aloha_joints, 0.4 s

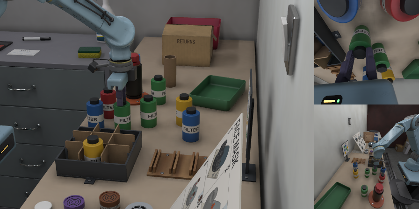R joints -12 34 17 97 -28 59 18, 543 211 99, 1 0 -100, 0 100 0, 26. Torso joints 440. Camera 864 -1003 643, -16 90 -41, 99 17 -1
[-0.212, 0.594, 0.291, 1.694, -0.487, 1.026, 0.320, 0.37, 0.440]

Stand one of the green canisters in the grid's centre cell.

[-0.196, 0.546, 0.297, 1.667, -0.491, 1.113, 0.264, 0.01, 0.440]
